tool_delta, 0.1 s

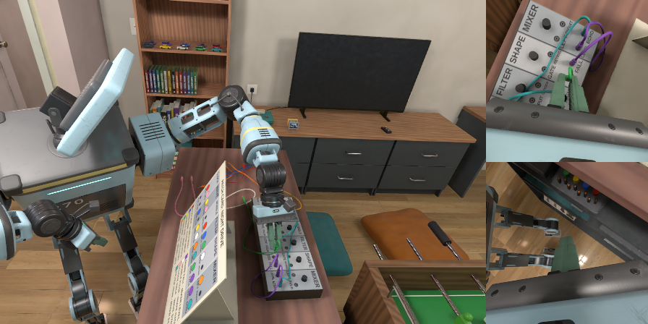R -377 721 613, 33 85 41, 78 1 -63, 0. L 141 688 604, 13 87 -47, -97 0 -26, 8. Base. Camera 781, 4 55 83, 100 -7 0

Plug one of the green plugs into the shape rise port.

R500500500500500500501 L498501506500497500492 B500500500
